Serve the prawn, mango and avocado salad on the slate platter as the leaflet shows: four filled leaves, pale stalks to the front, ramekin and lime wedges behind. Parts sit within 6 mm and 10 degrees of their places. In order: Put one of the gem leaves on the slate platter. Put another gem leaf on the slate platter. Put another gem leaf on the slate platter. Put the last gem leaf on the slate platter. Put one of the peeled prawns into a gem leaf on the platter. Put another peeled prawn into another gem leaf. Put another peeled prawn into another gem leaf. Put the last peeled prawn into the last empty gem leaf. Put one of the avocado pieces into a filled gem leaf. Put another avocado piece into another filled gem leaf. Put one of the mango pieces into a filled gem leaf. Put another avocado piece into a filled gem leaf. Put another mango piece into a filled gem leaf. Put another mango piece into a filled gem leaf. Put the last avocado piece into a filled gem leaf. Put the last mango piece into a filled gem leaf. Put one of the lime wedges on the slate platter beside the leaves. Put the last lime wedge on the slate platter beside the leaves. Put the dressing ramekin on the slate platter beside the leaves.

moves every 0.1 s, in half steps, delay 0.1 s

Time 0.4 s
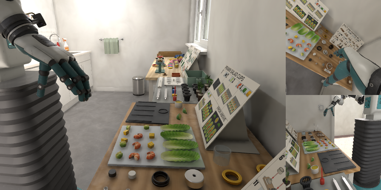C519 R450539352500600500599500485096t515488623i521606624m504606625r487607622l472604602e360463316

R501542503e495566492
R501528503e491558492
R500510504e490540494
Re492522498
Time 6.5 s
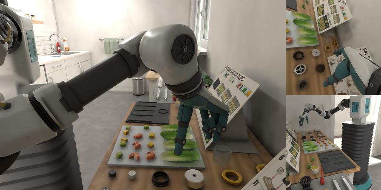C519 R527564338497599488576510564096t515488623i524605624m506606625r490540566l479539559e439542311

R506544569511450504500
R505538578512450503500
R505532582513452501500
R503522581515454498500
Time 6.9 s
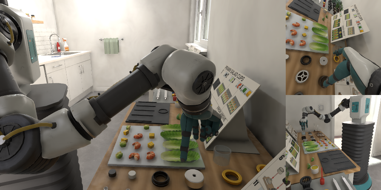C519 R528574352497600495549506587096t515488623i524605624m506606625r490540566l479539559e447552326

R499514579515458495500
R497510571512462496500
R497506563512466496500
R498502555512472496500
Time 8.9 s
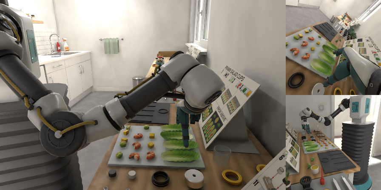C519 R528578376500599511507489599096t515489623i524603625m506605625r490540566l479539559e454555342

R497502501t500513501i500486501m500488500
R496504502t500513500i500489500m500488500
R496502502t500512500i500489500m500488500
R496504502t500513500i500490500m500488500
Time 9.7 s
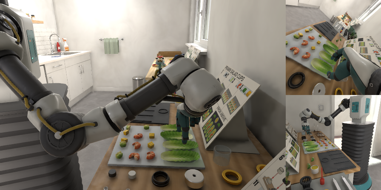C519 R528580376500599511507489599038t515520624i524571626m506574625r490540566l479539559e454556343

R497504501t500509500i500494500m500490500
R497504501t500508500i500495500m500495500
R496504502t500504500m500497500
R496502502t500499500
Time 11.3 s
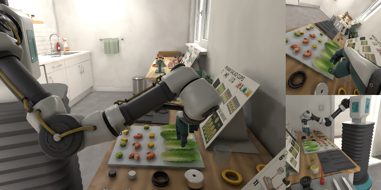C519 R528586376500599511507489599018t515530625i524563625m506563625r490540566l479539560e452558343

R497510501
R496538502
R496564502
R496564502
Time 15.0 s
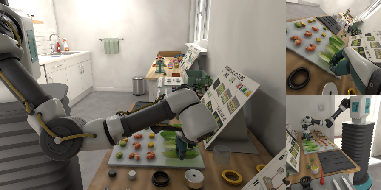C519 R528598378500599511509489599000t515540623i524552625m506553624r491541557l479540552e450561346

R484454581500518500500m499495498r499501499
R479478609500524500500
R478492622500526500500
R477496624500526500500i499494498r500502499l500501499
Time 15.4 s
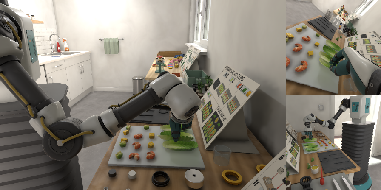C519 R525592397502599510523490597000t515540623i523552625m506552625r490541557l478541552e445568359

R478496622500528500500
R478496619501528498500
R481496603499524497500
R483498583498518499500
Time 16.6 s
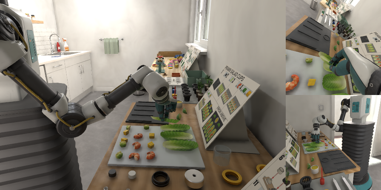C519 R517592436504599510540489591000t515540623i523552625m506552625r490543556l478542551e434572396

B487527560
B487528562
B488525558
B490520546
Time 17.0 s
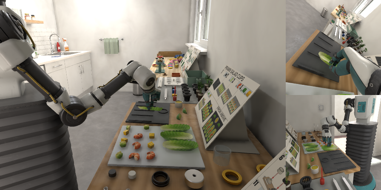C519 R501592470502599510524490597000t515540623i523552625m506552625r490543556l478542551e427572414

B494513530
hold
hold
hold
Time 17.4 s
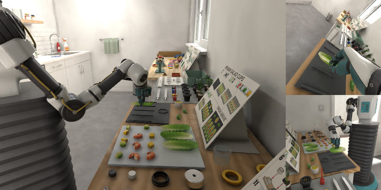C519 R496592478502599510519490598000t515540623i523552625m506552625r490543556l478542551e425572419

hold
hold
hold
Rt500509498
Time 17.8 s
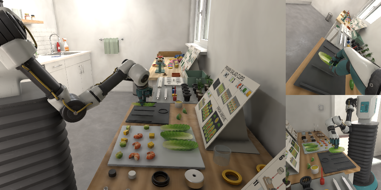C519 R496592478502599510519490598000t515540623i523552625m506552625r490543556l478542551e425572419

hold
hold
hold
R498518499
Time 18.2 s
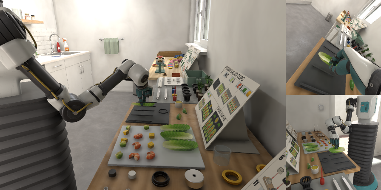C519 R496592478502599510519490598000t515540624i523552625m506553625r490543556l478542551e425572419

R498538499
R498544499
R498532499
R497528501
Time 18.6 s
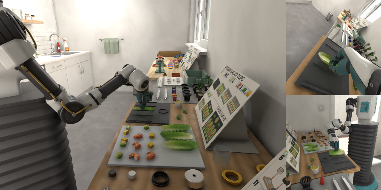C519 R496600477501599510519490598000t515540624i523552625m506553625r490543556l478542551e424573417

R497526501
R497522501
R499514502
R497506501
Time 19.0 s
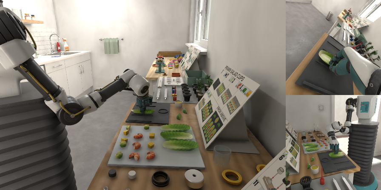C519 R496605477502599510519489598000t514539625i523552625m506552625r490543556l478542551e423574417

hold
hold
hold
Rt501505498i500498499m500498499
Rt499500500i500500501m500499500
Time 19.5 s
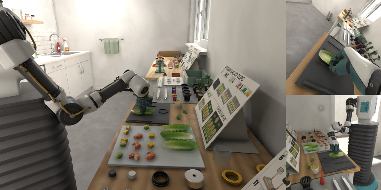C519 R496605477502599510519489598000t514539625i523552625m506552625r490543556l478542551e423574417

Rt500498500i500502500m500502500
Rt500496500i500504500m500505500
Rt500491500i500511500m500510500r500499502l500499501
Rt501490500i501513499m500509500r500497504l501497503
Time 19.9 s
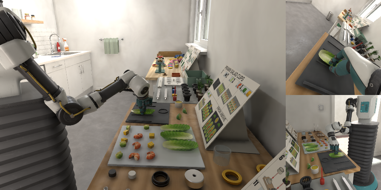C519 R496605478502599510519490598007t514535624i523556626m506557625r490543556l478542551e423574417

Rt501491500i500509499r500499505l501498505
Rt501498500i500502499r500499503
Rt500502500r500501504l500500502
Ri500499500m501500500r500500503l500501503
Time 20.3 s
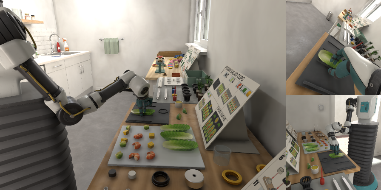C519 R496605477502599510519490598021t515528625i524564625m506563625r490541561l479539556e423574417

Rr500501503l500500503
Rr500500502
R499492502
R499486502r500499501l500500501
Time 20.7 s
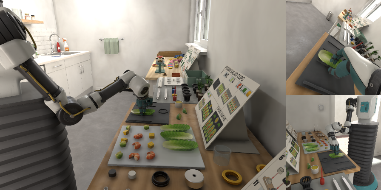C519 R496605477502599510519490598019t515530625i524564625m507563625r490542564l478539558e423574417

R497478501
R497470501r500499501
R505466484r500499501
R518466455
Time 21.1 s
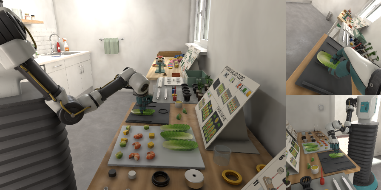C519 R497600477502599510519489598019t515530625i524564625m507563625r490540566l478539559e424573417

R530474422500498500500
R539484400
R543494388500498500500
R543498388500498500500
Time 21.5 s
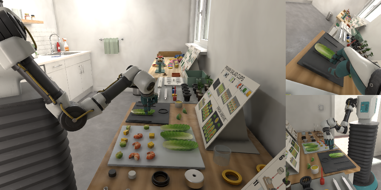C519 R504597458502599510518489598019t515530625i524564625m507563625r490540566l478539559e433574398

R543496388
R543496388500498500500
R543498388500496500500
R544496387
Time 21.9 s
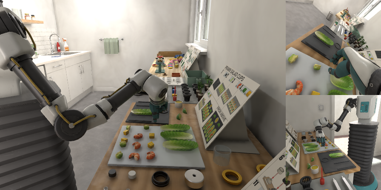C519 R514597435502599510516489598019t515530625i524564625m507563625r490540566l478539559e441568375

R544496387500498500500
R544496387500498500500
R544496387500498500500
R543496388
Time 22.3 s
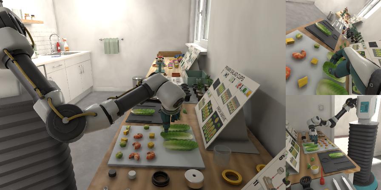C519 R523597412501599511514489598019t515530625i524564625m507563625r490540566l478539559e447557358

R541496396500498500500
R533496413
R524496440
R509496473
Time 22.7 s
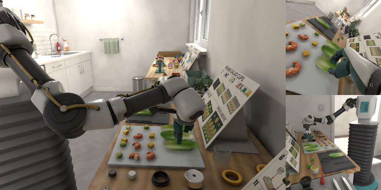C519 R531597394501599511513489598019t515530625i524564625m507563625r490540566l478539559e451549352

R499496495
hold
hold
R499510502498498499500
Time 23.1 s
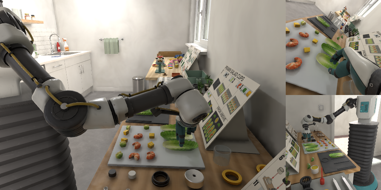C519 R531597393501599511513489599019t515530625i524564625m507563625r490540566l478539559e451549352

R501524503
R499534502
R499534502
R497526501
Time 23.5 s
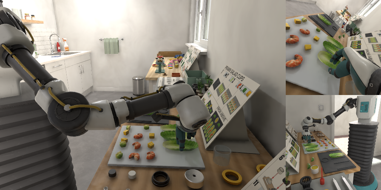C519 R531603393501599510512490599019t515530625i524564625m507563625r490540566l478539559e452551356

R497516501
hold
hold
hold
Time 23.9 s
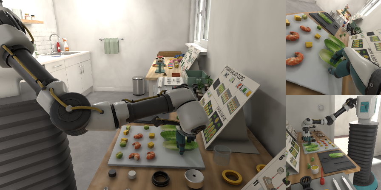C519 R531605393501599510512490599018t515531624i524564625m507563625r490540566l478539559e452552357

Rt500505500i500495500m500496500
hold
Ri500495500m500496500
Rt500505500i500495500m500496500
Rt500505500i500495500m500496500
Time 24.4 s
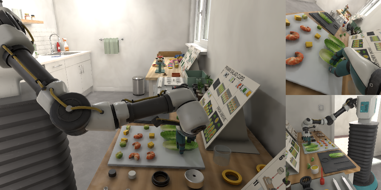C519 R531605393501600510512490599009t515535624i524558625m507559625r490540566l478539559e452552357

Rt500505500i500495500m500496500
R496500502t500505500i500494500m500495500
Rt500501500i500499500
Rt500503499i500498499
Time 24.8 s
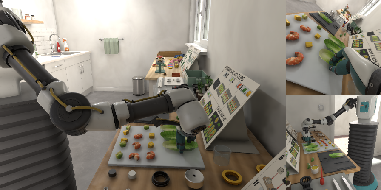C519 R531605393501599510512490599001t515538625i524554626m507554625r490540566l478539559e452552357

Rt500507497i499496498m499499499
Rt501512496i499494498m499498498r500500497l501500498
Rt501515495i498493498m499496498
Rt501513496m500496498r500500497l501501497
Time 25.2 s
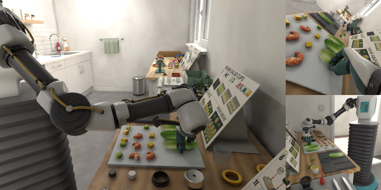C519 R531606393501599510512490599000t515539624i524553626m506554625r490540564l479539558e452552357

Rr500500497
Rr500500497l500500498
Rr500500497l500500498
hold
Rr500500497l500501498
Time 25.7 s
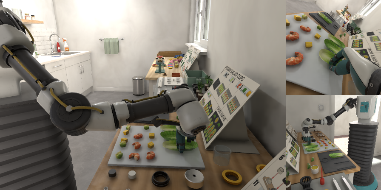C519 R531606393501599510512490599000t515539625i524553626m506553625r491540560l479540554e452552357

R496496502
R496488502
R497476501r499501498l500501498
R496460500
R488448512
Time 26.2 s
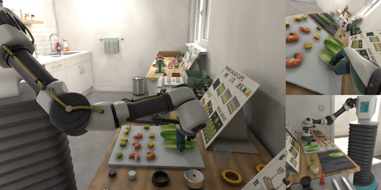C519 R531603393501599510512490599000t515540624i524553626m506554625r490540557l478541552e452551355

R478436533m499495498r500502499
R461442565500502500500
R446466594500504500500
R435488608502504501500
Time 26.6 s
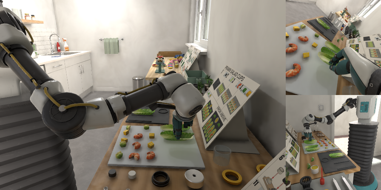C519 R526592402502600510513490599000t515541624i524553626m506554625r490542556l478542551e448552352

R434496614502504501500
R434496614502504501500
R433496616500504500500
R432498618500504500500
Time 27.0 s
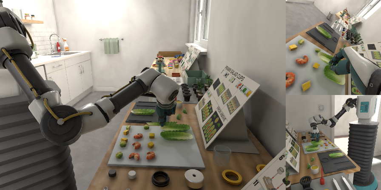C519 R513592425501599510516490598000t515541624i524553626m506554625r490542556l478542551e441565364

R433498616500504500500
R433498616500504500500
R435502613500504500500
R444516597500504500500
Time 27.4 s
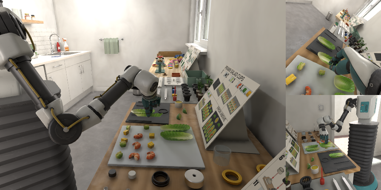C519 R500592449502599510519490598000t515541624i524553626m506554625r490542556l478542551e429576390

R460536567
R478546533
R490540513
R496528502
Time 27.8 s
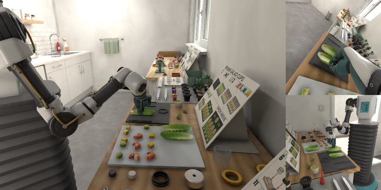C519 R493600461501599510521490597000t515541624i524553626m506554625r490542556l478542551e421578401

R497522501
R497516501
R497510501
R497504501
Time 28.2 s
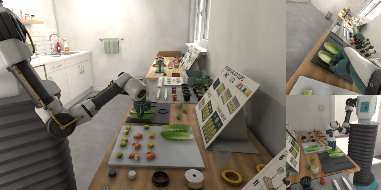C519 R493604461502599510521490597000t515540624i524553626m506554625r490542556l478542551e420579401

R497502501
hold
hold
R500498504498502499500
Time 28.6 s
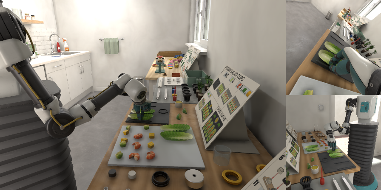C519 R493605461502599510521489597000t515540624i524553626m506554625r490542556l478542551e420579401

R501498505
R501498505
hold
hold
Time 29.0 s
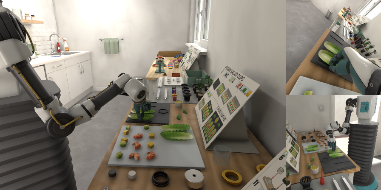C519 R493605461502600509521490597000t515539625i524552626m506553625r490542556l478542551e420579402

R500500504t501506498i499497499m500498499
Rt499500500i500501500m500500501
R500498504t500498500i500502500m500502500
Rt500496500i500505500m500505500
Rt500491499i500512500m500511499r500499502l500499501
Rt500491499i500510500m500508500r500497503l500500503
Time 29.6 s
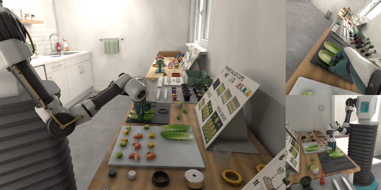C519 R494605461502600510521490597003t515536625i523554626m506555625r490542556l478542551e420578402

Rr500498506l500499504
Rt500498500i500501500r500499504
Rt500501500r500500503l501498505
Rt500502500r500500502l501498503
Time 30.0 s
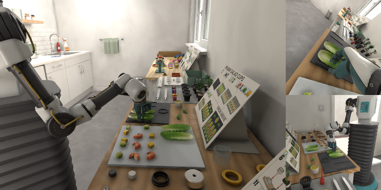C519 R494605461502600510521490597020t515528624i523564626m506563625r490540561l478541555e420578402

R497494501m501500500r500500502l501499503
R497488501r500500502
R497478501r500500502l500500501
R497468501r500500502l500500501
